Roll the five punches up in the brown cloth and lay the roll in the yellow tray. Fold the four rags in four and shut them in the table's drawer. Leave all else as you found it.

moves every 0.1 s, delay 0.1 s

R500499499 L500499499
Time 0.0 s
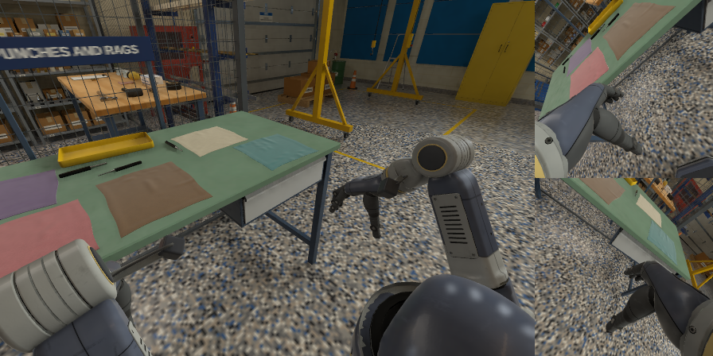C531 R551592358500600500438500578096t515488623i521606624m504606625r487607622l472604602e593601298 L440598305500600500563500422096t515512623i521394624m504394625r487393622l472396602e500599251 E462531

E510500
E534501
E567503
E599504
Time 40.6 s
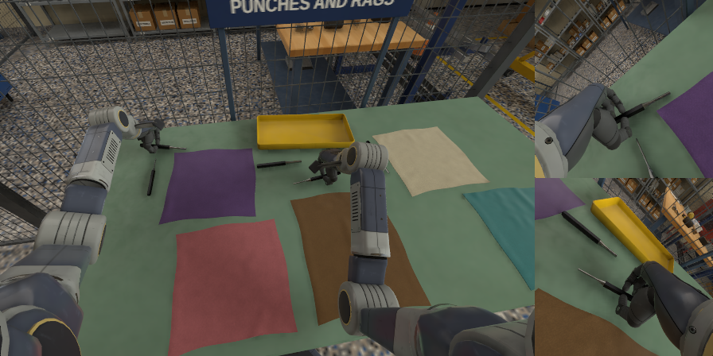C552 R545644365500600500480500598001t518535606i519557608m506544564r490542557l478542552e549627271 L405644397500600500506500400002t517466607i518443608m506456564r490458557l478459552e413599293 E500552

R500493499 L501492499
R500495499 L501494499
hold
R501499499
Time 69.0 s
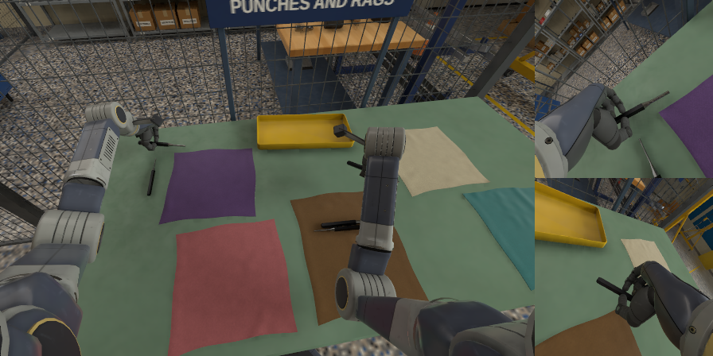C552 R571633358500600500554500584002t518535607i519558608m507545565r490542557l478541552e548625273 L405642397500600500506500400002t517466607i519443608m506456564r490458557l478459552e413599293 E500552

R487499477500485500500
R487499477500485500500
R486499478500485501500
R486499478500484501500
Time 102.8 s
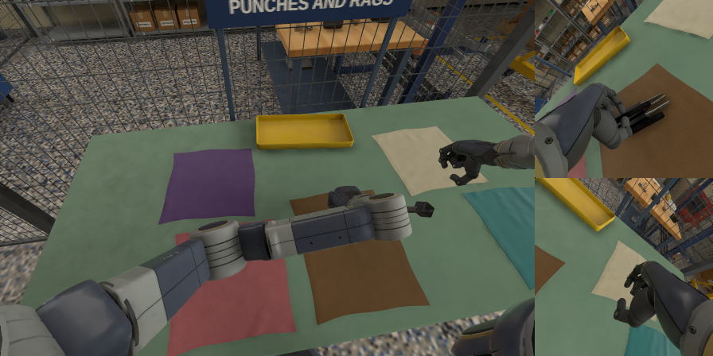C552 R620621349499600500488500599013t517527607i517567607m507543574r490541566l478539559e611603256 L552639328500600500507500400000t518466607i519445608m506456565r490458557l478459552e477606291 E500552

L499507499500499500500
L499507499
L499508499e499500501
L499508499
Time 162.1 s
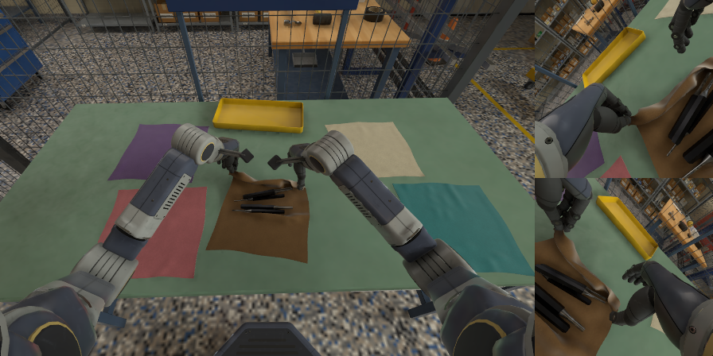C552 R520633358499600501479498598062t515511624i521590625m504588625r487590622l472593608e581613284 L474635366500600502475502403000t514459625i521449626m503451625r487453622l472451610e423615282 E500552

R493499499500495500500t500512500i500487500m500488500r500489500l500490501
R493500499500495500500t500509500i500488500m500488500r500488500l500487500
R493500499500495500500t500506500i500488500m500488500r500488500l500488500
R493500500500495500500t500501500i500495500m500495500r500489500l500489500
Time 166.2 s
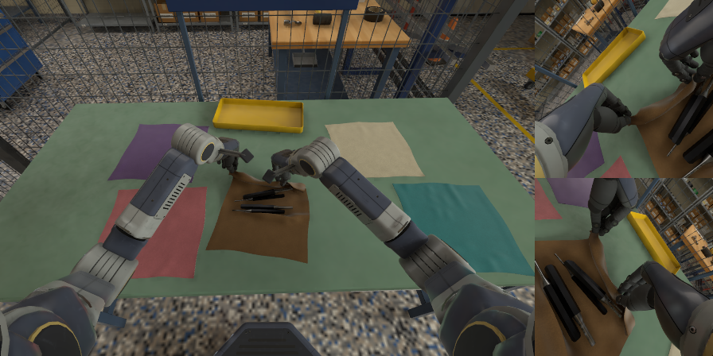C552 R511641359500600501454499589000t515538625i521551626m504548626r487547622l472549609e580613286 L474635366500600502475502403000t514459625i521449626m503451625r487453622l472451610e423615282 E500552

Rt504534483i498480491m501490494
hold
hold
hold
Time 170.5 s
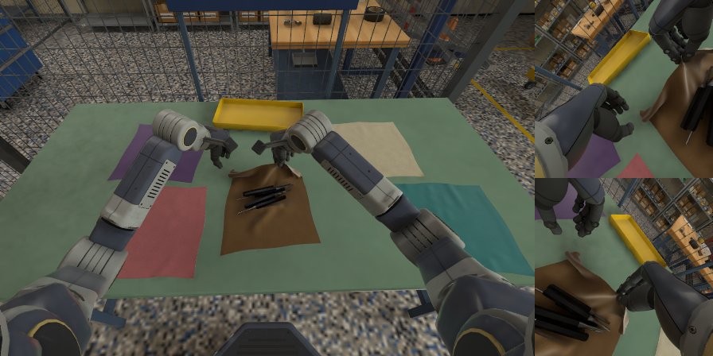C552 R509630368500600501467499594000t515540625i521550626m502547625r487547622l472549609e576605296 L468629368501600502470502405026t515474624i521433626m504432625r487432621l472430609e419612285 E500552

hold
L503502501500501500500t500497500i500504500m500503500r500503500l500503500
L505504503501502500500t500496500i500505500m500505500r500504500l500505500
L508507504501503500500t500496500i500506500m500505500r500504500l500505500
L510509504501503499500t500496500m500505500r500504500l500504500
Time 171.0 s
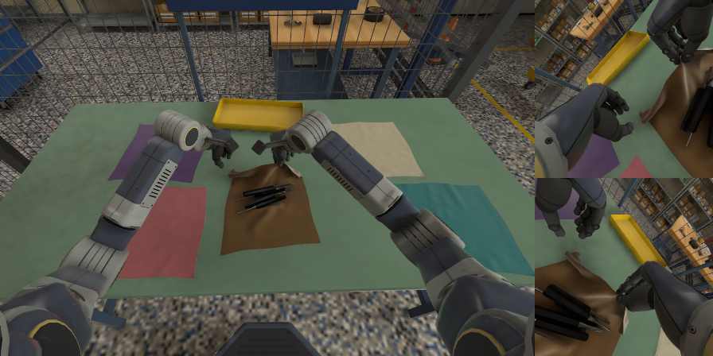C552 R509630368500600501467499594000t515540625i521550626m502547625r487547622l472549609e576605296 L469630369501600502468502405020t515471624i521437626m504436625r487435621l472434609e420612285 E500552

L511509504501503499500t500499500i500501500m500501500r500504500
L510509505501504500500t500494498i500504498m500502499
L509510505501504500500t500498500i500501500m500501500r500501500
L508511504t500495499i500503499m500502500
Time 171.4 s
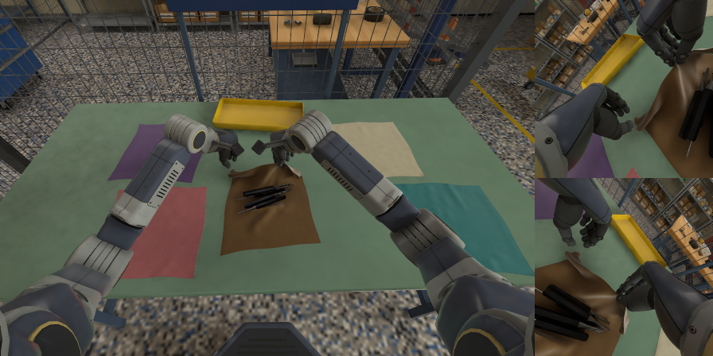C552 R509630368500600501467499594000t515540625i521550626m502547625r487547622l472549609e576605296 L474635372501600503462503407011t515466623i521441625m504439625r487439621l472437609e422612286 E500552

L505513502500501500500t501489497i500506498m500504499
L502514500t500501501i500499500m500500501
L501515499m500499500
L501514499i500495502
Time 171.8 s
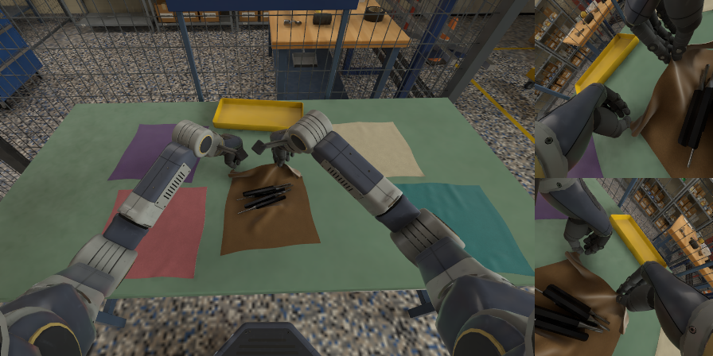C552 R509630368500600501467499594000t515540625i521550626m502547625r487547622l472549609e576605296 L475641373501600503461503408008t515464624i521441625m504440625r487439621l472437609e423614285 E500552

L500512499m500499500
L500509499
hold
L500502498
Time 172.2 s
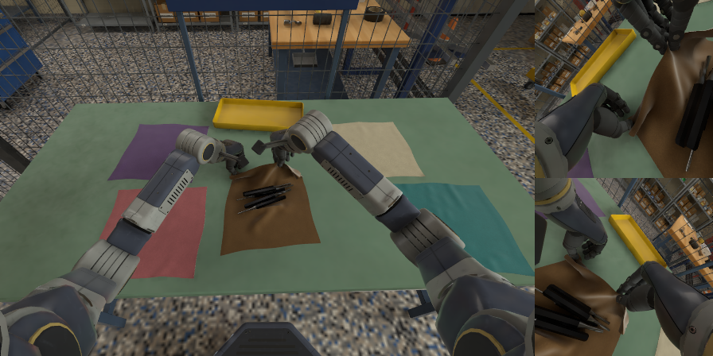C552 R509630368500600501467498594000t515540625i521550626m502547625r487547622l472549609e576605296 L475645373502600503462504408012t515466624i521439626m504439625r487439621l472437609e424615284 E500552

Lt500501500
R500499500
Lt500502500
Lt500497500i500505500m500504500r500504500l501504500
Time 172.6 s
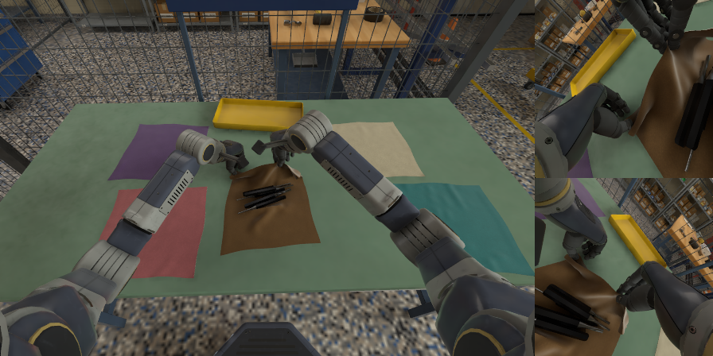C552 R509630369500600501467499594000t515540625i521550626m502547625r487547622l472549609e576605296 L475645373501600503462504408011t515466624i521439626m504439625r487439621l472437609e424615284 E500552

Li500506500m500505500l501505500
Li500506500m500505500r500505500
Lt500497501i500506500m500505500r500505500l500504500
Lt500497501i500506500m500505500r500505500l500504500
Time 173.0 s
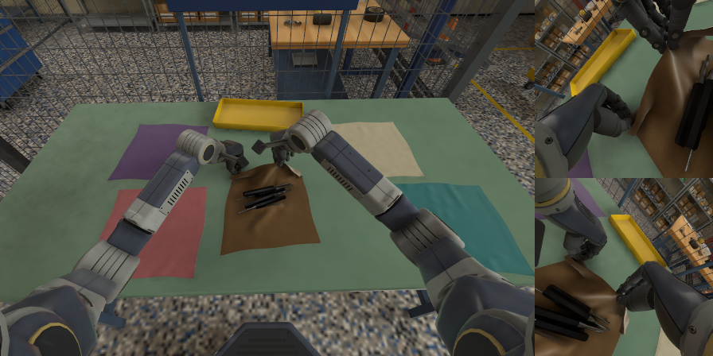C552 R509630369500600501467498594000t515540625i521550626m502547625r487547622l472549609e576605296 L475645373501600503462504408002t515462624i521446626m504445626r487444621l473442609e424615284 E500552

Lt500497501i500507499m500505500r500505500l500504500
Lt500494500i500506498m500506500r500505500l500505500
Lt500493500m500505500r500505500l500504500
Lt500493499r500504500l500505500
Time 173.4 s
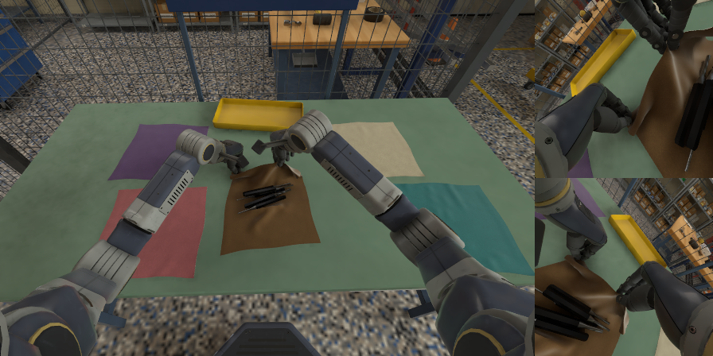C552 R509630369500600502467498594000t515540625i521550626m502547625r487547622l472549609e576605296 L475645373502600503462504408000t515460626i521450626m504450626r487451622l472448609e424615284 E500552

Lt501490496i499505498m501503498
Lt502477491i498513495m501508496
Lt504467485i497519491m501510494
Lt504466484i497521490m501511494
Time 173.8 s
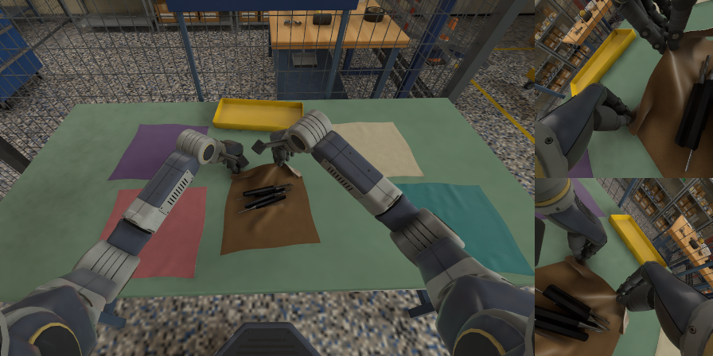C552 R509630369500600501467499594000t515540625i521550626m502547625r487547622l472549609e576605296 L475645373501600503462504408000t514454624i521449626m504454625r487453622l472451609e424615284 E500552

L500501499
Lm502507496
Li496519491
Lm501508496
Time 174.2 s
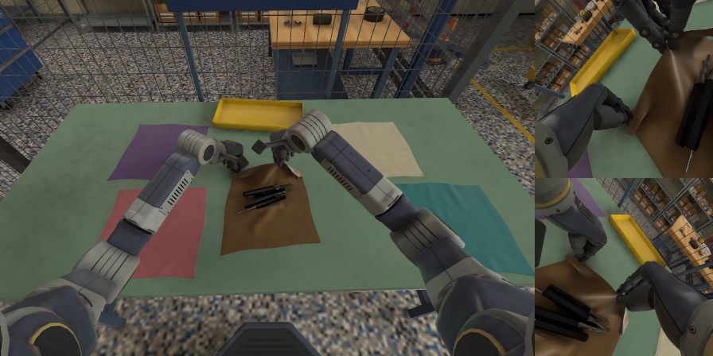C552 R509630369500600501467498594000t515540625i521550626m502547625r487547622l472549609e576605296 L475645373502600503462504408000t515450623i523450625m505454625r487453622l472451609e424615284 E500552

hold
hold
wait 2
L500498499
L500495500
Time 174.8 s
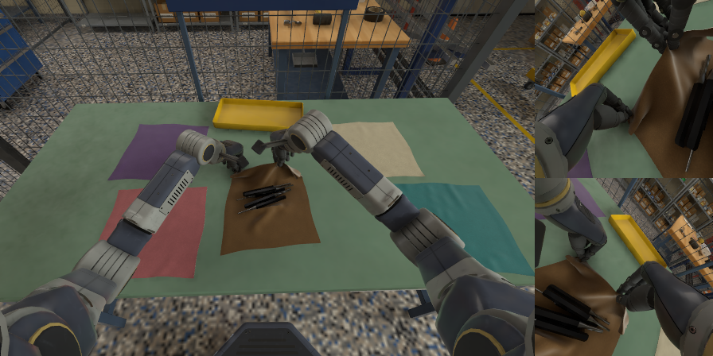C552 R509630369500600501467499594000t515540625i521550626m502547625r487547622l472549609e576605296 L475645373501600503462503408000t515450623i523448626m507454625r487453622l472451609e424615284 E500552

L500492501
L499490500
L499489501e496494506
L499489503e496493507
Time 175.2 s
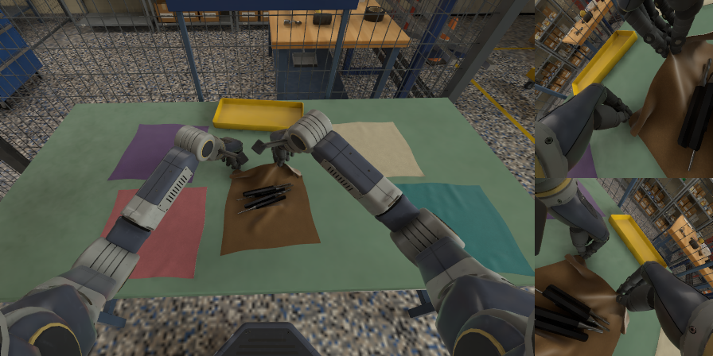C552 R509630369500600501467499594000t515540625i521550626m502547625r487547622l472549609e576605296 L475642374501600503462504408000t516451624i523448626m507454625r487453622l472451609e423613285 E500552

L498491504
L498493506t499506501i498502499m497496500r500496500l500496500
L498494507
L497495507t499506500i499502499m498495500
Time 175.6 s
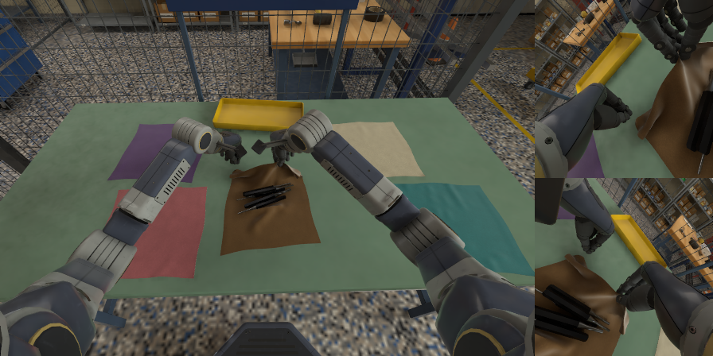C552 R509630369500600501467499594000t515540625i521550626m502547625r487547622l472549609e576605296 L474638377501600503461503408000t515452623i522446627m504454624r487450622l472448609e423611288 E500552

L497495506t500503500i499504499m499496501
L498496504t500500499i499505499m499496502
L499498502t500503500i499504499
Lt500504500i500503499m499495502
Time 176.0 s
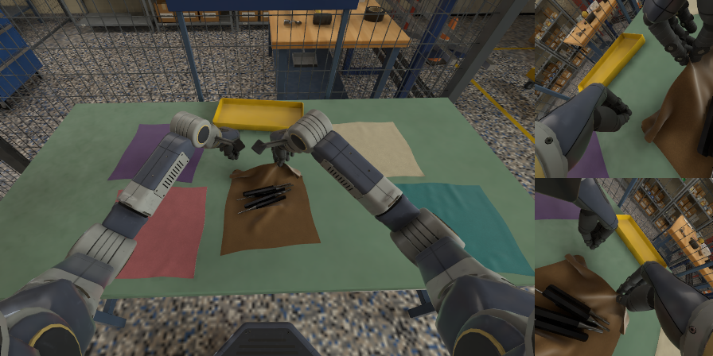C552 R509630369500600501467499594000t515540625i521550626m502547625r487547622l472549609e576605296 L473637379501600503462503408000t514452622i522447627m504454623r487449622l472447609e422609290 E500552

hold
Lt499502500m499495503
Lm498494503
hold
Lt499502500
Lt499503500i501500500
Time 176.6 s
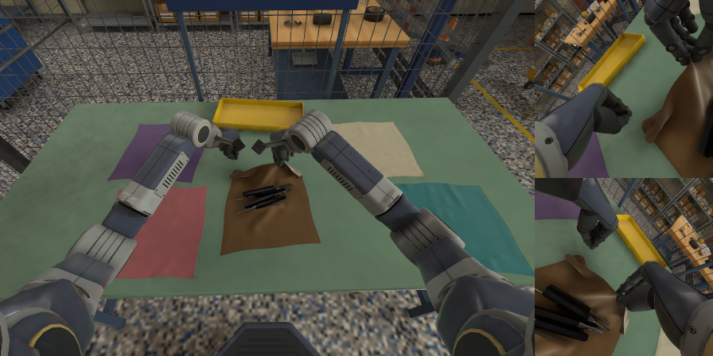C552 R509630369500600501467499594000t515540625i521550626m502547625r487547622l472549609e576605296 L473637379501600503462503408000t514453622i523449626m503454623r487449622l472447609e423609290 E500552

hold
L500499498t499503500i501497501m498495503l500499500
L501499496t499508501i501492502m498493502r500496500l499494501
L501499493t500516501i500485502m499489502r499489500l500488501
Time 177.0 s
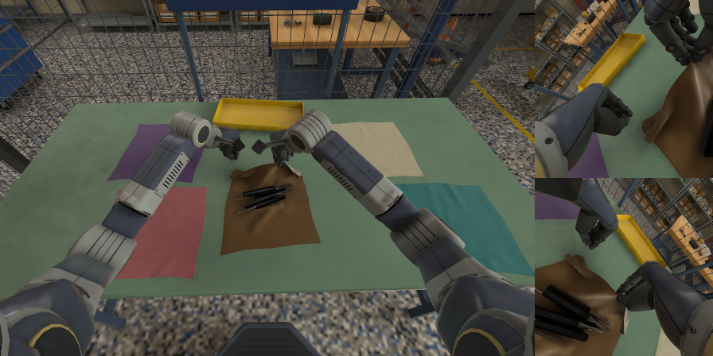C552 R509630369500600501467499594000t515540625i521550626m502547625r487547622l472549609e576605296 L473637379501600503462503408000t513457622i523448626m501449626r487449622l472447609e422609289 E500552

L501499490t500519502i501483501m500484501r500488500l500486500
L501499488t501513501i500486500m500487500r501492500
L502499487i499495498r501496500l501494499
L502499487t501501500i498498498m501497499r500495500
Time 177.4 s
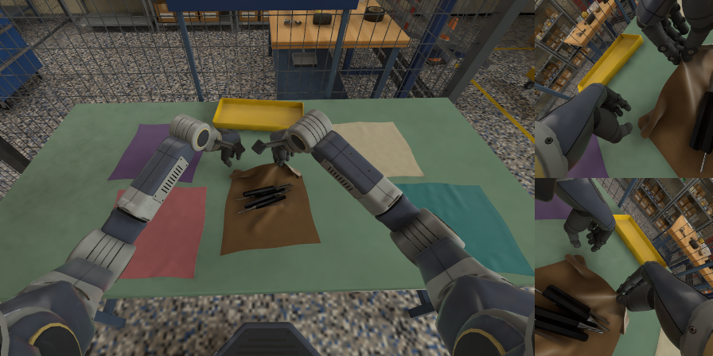C552 R509630369500600501467499594000t515540625i521550626m502547625r487547622l472549609e576605296 L474637374501600503462504408028t513475623i523431627m501432627r488437622l472432609e422612287 E500552

L502499487l500498500
L502499487i499500499m501500499
L502499486t501499501m501501500
L502501487m501501500
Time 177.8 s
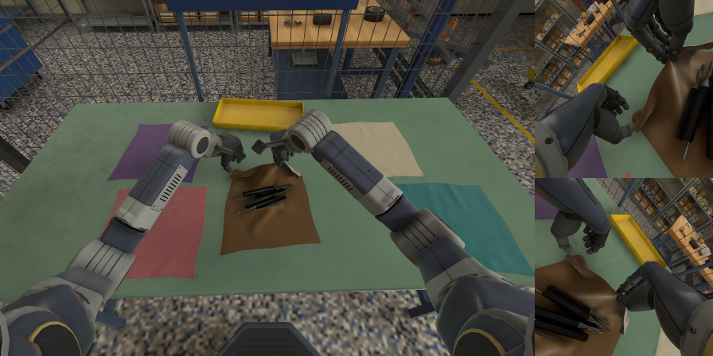C552 R509630369500600501467499594000t515540625i521550626m502547625r487547622l472549609e576605296 L474637369502600503462504408029t514475623i522432626m502431626r487432622l472430609e422614283 E500552

L501506491
L501510495t501499500m501501499
L501510498i499500500
L500510499e499501497
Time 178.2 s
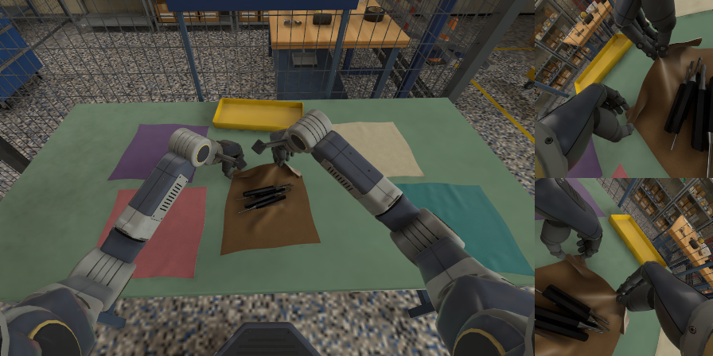C552 R509630369500600501467499594000t515540625i521550626m502547625r487547622l472549609e576605296 L475640366502600503462504408027t515474624i522432626m503433626r487432622l472430609e423617280 E500552

L500509499e498500498
L500506499
hold
L500500499
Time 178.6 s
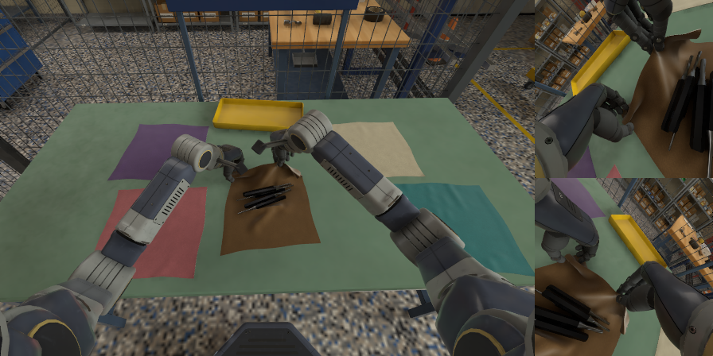C552 R509630369500600501467499594000t515540625i521550626m502547625r487547622l472549609e576605296 L475644366501600503462503408026t515474624i521432626m504433625r487432622l472430609e422617279 E500552

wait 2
Lt500496500i500506500m500505500r500505500l500505500
hold
Lt500496500i500506500m500505500r500505500l500505500
Lt500496500i500506500m500505500r500505500l500505500
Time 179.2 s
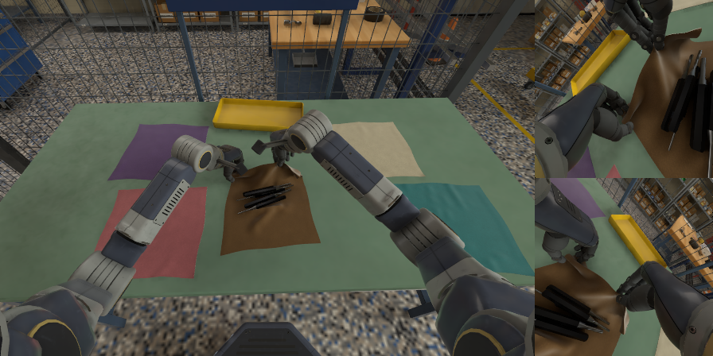C552 R509630369500600501467499594000t515540625i521550626m502547625r487547622l472549609e576605296 L475644366501600503462503408018t515471624i521437626m504437625r487437622l472434609e422617279 E500552

Li500506500m500505500r500505500l500505500
Lt500497500i500506500m500505500r500505500l501505500
Lt500496500i500507500m500505500r500505500l501506500
Lt500496500i500507499m500505500r500505500l500505500
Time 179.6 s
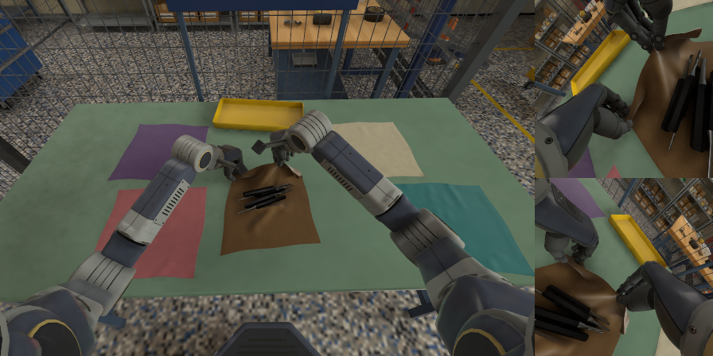C552 R509630369500600501467499594000t515540625i521550626m502547625r487547622l472549609e576605296 L475644366501600503462503408007t515466624i521445626m504444625r487443622l473441609e422617279 E500552

Lt500496500i500507499m500506500r500506500l500505500
Lt500496500i500506498m500506499r500506500l500505500
Lt500495500m500506500r500506500l500505500
Lt500494500i500504499l500505500
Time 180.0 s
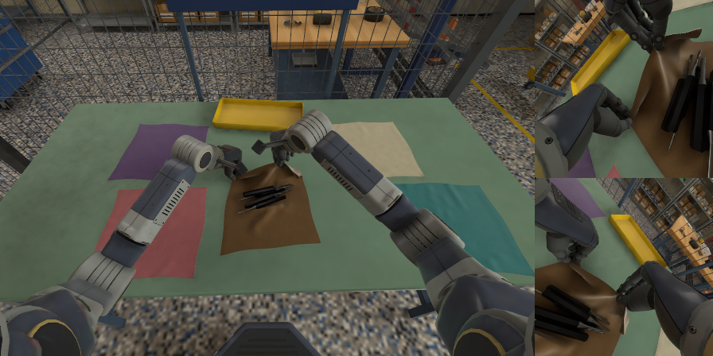C552 R509630369500600501467499594000t515540625i521550626m502547625r487547622l472549609e576605296 L475644366501600503462503408000t515464625i521450625m503451625r487450622l472448609e422617279 E500552

Lt500493499
Li500503499m501502499
Lt501481493i499510496m501505497r500501500
Lt503471487i498516493m501508496
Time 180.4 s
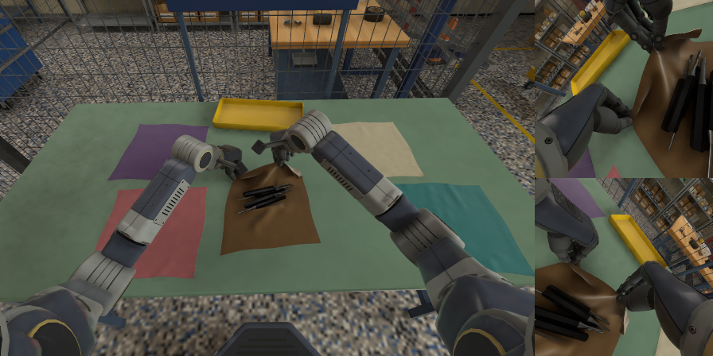C552 R509630369500600501467499594000t515540625i521550626m502547625r487547622l472549609e576605296 L475644366501600503462503408000t515463625i522449626m504453625r487452622l472451609e422617279 E500552

Lt504466483i497519491m501508495
Lt505468484i498520491m501506497
hold
hold
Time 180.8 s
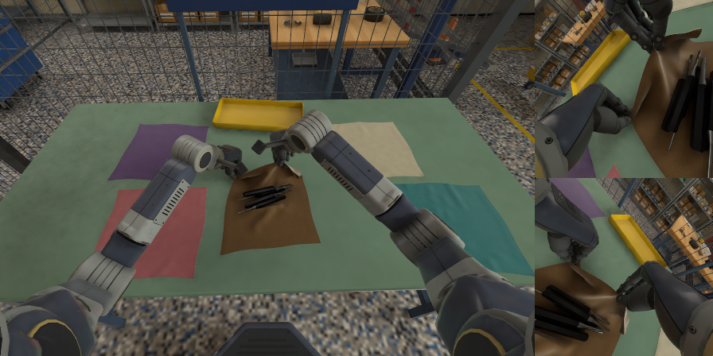C552 R509630369500600501467499594000t515540625i521550626m502547625r487547622l472549609e576605296 L475644366501600503462503408000t515460624i521448626m506455624r487453622l472451609e422617279 E500552

hold
hold
L500497500
L500494501
L500491502
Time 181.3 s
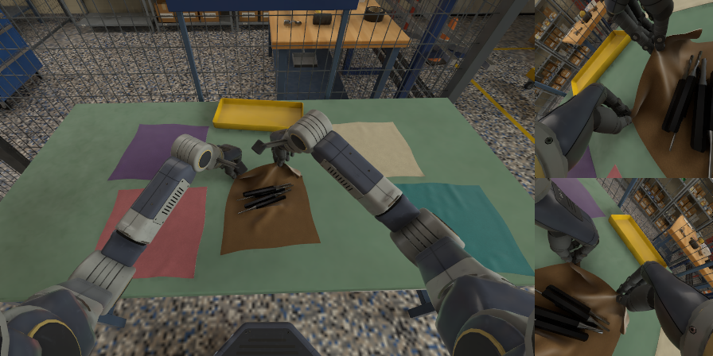C552 R509630369500600501467499594000t515540625i521550626m502547625r487547622l472549609e576605296 L475642367501600503462503408000t516459624i521448626m507455625r487453622l472451609e422617280 E500552

L499490502
L499490502
L499489503
L498490504
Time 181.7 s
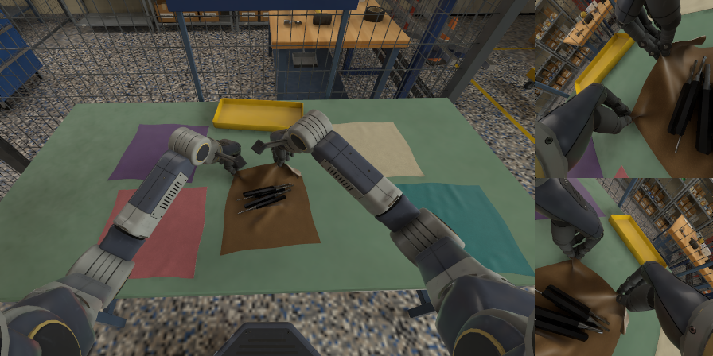C552 R509630369500600501467499594000t515540625i521550626m502547625r487547622l472549609e576605296 L474638368501600503462503408000t516459624i521448626m507455625r487453622l472451609e422615282 E500552

L498491504
L498492503
L498494503
L499496501
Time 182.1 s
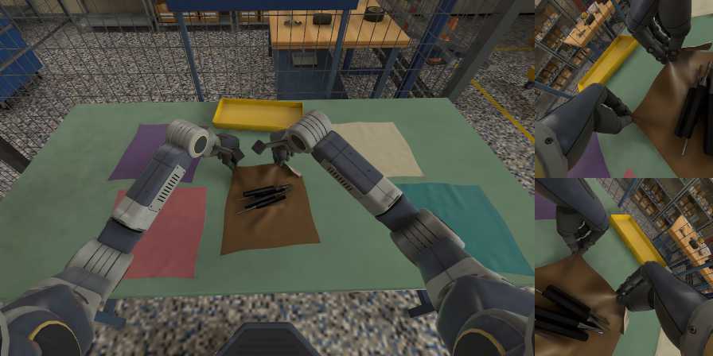C552 R509630369500600501467499594000t515540625i521550626m502547625r487547622l472549609e576605296 L473635370501600503461503408000t516459624i521448626m507455625r487453622l472451609e421613285 E500552

hold
L500499499
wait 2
R501498497 L500498497
R501496495 L500496494
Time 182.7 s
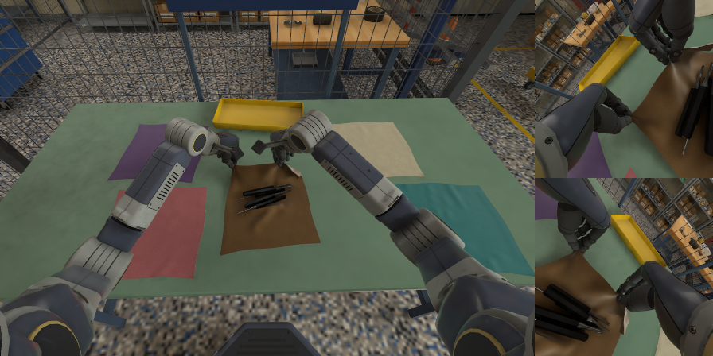C552 R509630368500600501467498594000t515540625i521550626m502547625r487547622l472549609e576605296 L473635370501600503462503408000t516459624i521448626m507455625r487453622l472451609e421613285 E500552

R501495493500499500500 L500494492
R502494492501498500500 L501493492
R502493491501498500500 L501492491
R502492491500498500500 L501491489
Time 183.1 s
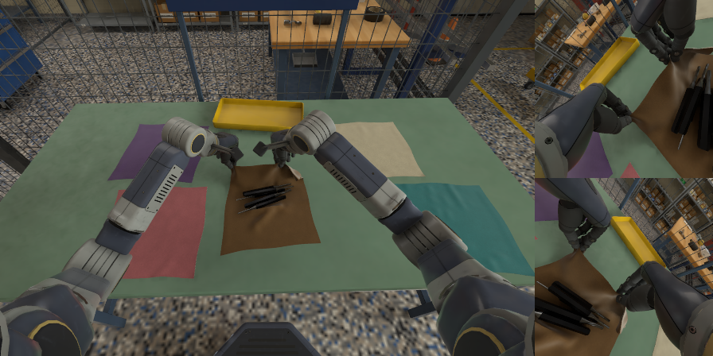C552 R510627365500600502464498593000t515540625i521550626m502547625r487547622l472549609e577606295 L473631366501600503462504408000t516459624i521448626m507455625r487453622l472451609e421613284 E500552

R501492490500497500500 L501491488
R502491489500497501500e507499498 L501491488
R502492488500497501500 L501490487
R502492487501497500500 L501489487
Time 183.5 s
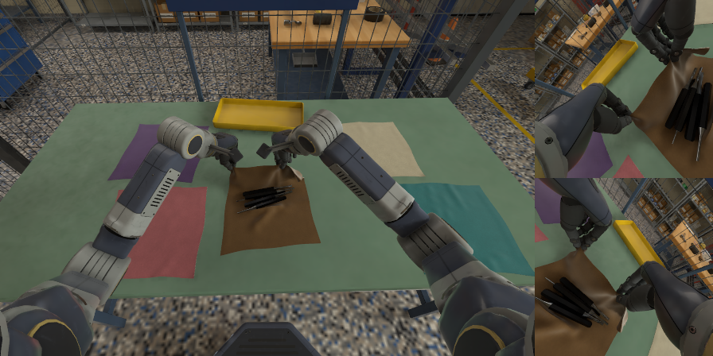C552 R510624360499600503460497592000t515540625i521550626m502547625r487547622l472549609e579606294 L474627361502600503462504408000t516459624i521448626m507455625r487453622l472451609e420614282 E500552

R502493487501497500500 L501490487
R502493487500498500500 L501491487
R502494486 L501492486
R502495486 L501492485e496500497
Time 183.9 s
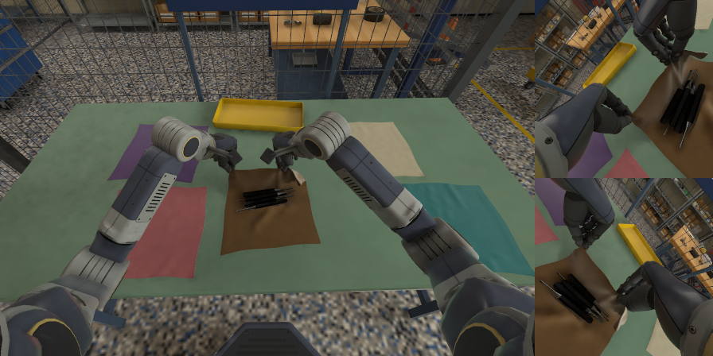C552 R511621355499600503458497591000t515540625i521550626m502547625r487547622l472549609e581607291 L474624356502600503462504408000t516459624i521448626m506457624r487453622l472451609e420615281 E500552

R501495486 L501493485
R501496486 L501493485
R502497486 L501495485
R502497486 L501495485
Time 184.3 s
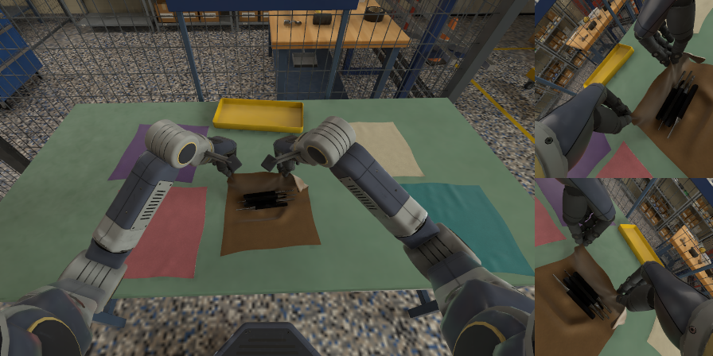C552 R512620349499600503458497591000t515540625i521550626m502547625r487547622l472549609e582609289 L475621350502600503462504408000t517458624i521447626m506457624r487453622l472451609e419616279 E500552

R502497486 L501495484
R502498486 L502496484
R502498485e504502495 L502497484
R502498485e504502495 L501497484
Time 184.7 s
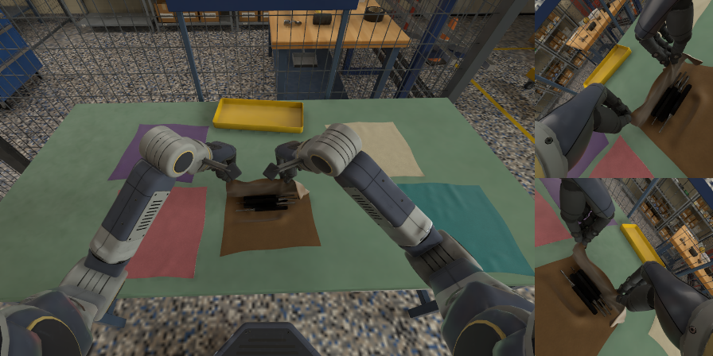C552 R513620343499600503458496591000t515540625i521550626m502547625r487547622l472549609e583611287 L475620343501600503462504408000t517457624i521447626m506459623r487453622l472451609e419618276 E500552

R501498485500499500500e503503494 L501498484
R501498485e502506493 L502498484
R502499485501499501500e502506491 L502498483501500500500
R502499486 L501499483501500499500t502473486
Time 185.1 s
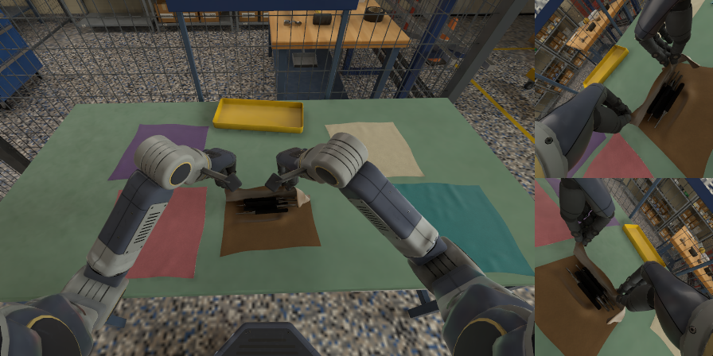C552 R513619337498600504457495590000t515540625i521550626m502547625r487547622l472549609e584613283 L476619336502600504462505408000t517456623i521446627m506459623r487453622l472451609e420620272 E500552

R502499486501499500500 L501499484501500499500
R501499485501498500500 L502499484501501499500
R502499486501499501500 L501500485501500500500
R501499487501499501500 L501499487502500500500
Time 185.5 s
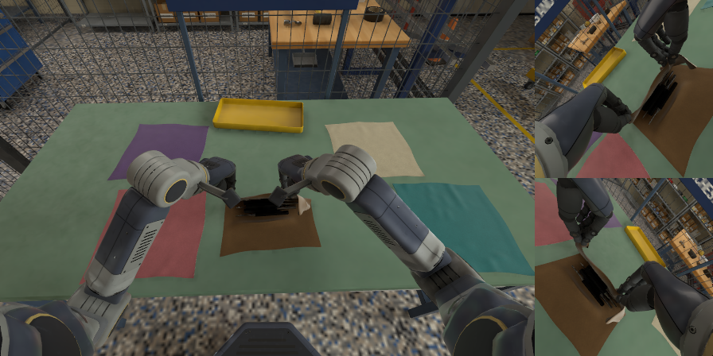C552 R514619332497600506455494589000t515540625i521550626m502547625r487547622l472549609e584615279 L476619331503600506462506408000t517456623i521446627m506459622r487453622l472451609e422623267 E500552

R501500489 L502499487
R501500490501499500500 L502499489501500499500
R501499492 L501499491
R501499493501500501500 L500499492
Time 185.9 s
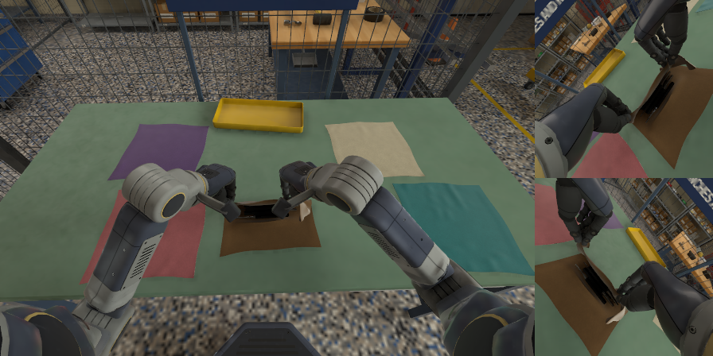C552 R514619328497600507454492589000t515540625i521550626m502547625r487547622l472549609e584617276 L477619326504600508462509408000t517456623i521446627m506459623r487453622l472451609e424625262 E500552

L500500495
hold
hold
hold
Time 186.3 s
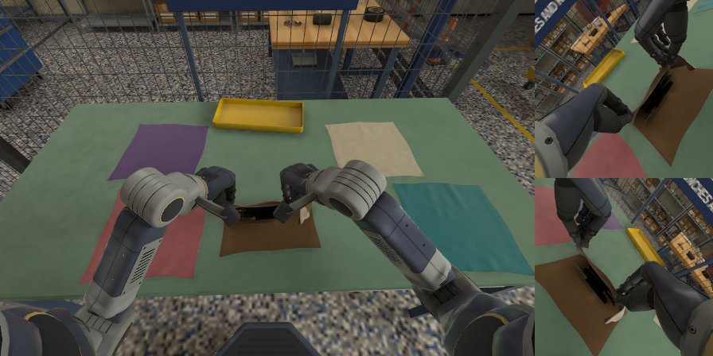C552 R514619328496600508455491589000t515540625i521550626m502547625r487547622l472549609e584618274 L477619326504600508462508408000t517456623i521446627m506459623r487453622l472451609e425626261 E500552

L500499499501500500500
hold
hold
hold
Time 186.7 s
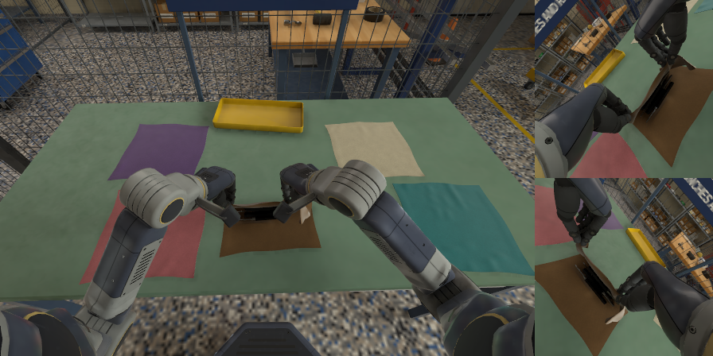C552 R514619328496600507455491589000t515540625i521550626m502547625r487547622l472549609e584618274 L477619326504600508462509408000t517456623i521446627m506459623r487453622l472451609e425626261 E500552

hold
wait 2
R500499495 L500499496e497499500
R500498492 L500498492
R500496490 L500497490
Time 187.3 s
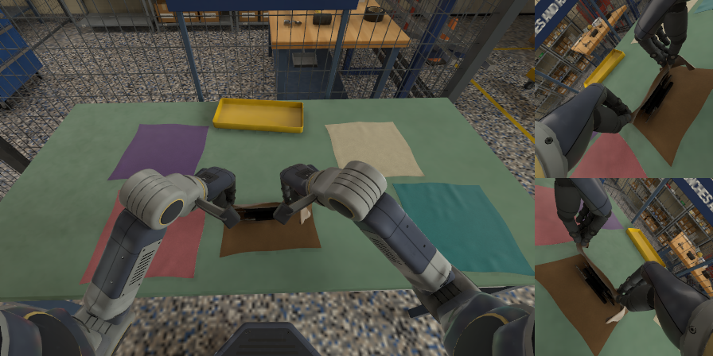C552 R514618326496600508455491589000t515540625i521550626m502547625r487547622l472549609e584618274 L477618324504600508462509408000t517456623i521446627m506459623r487453622l472451609e424626260 E500552

R500496489 L501496489
R501496489 L501496489
R501496489 L501497489
R500497490 L500497490
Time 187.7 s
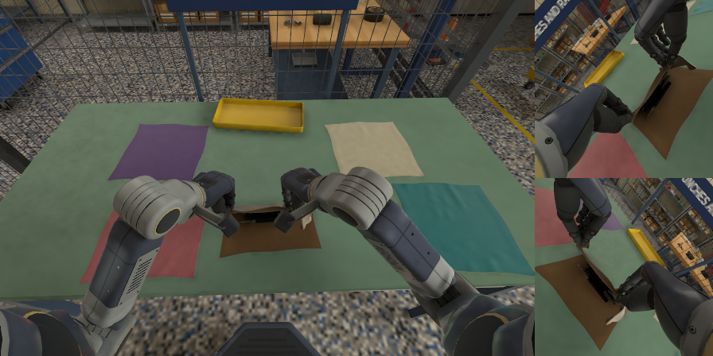C552 R515617322496600508455491589000t515540625i521550626m502547625r487547622l472549609e584619273 L477617319504600508462509408000t517456623i521446627m506459623r487453622l472451609e426627259 E500552

R500497492 L500497492
R500498495 L500498495
hold
hold
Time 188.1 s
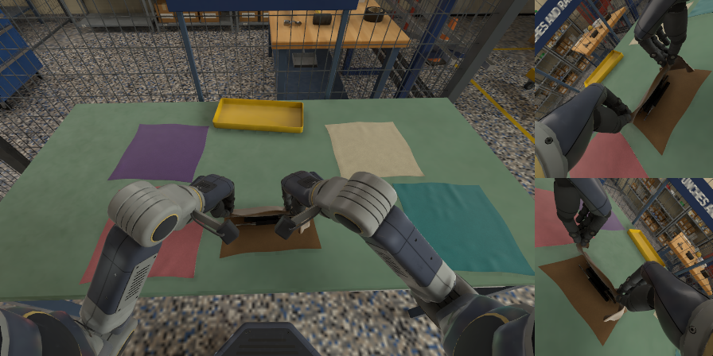C552 R515617320496600508455491589000t515540625i521550626m502547625r487547622l472549609e584619273 L477617318504600508462509408000t517456623i521446627m506459623r487453622l472451609e426627258 E500552

hold
hold
hold
hold
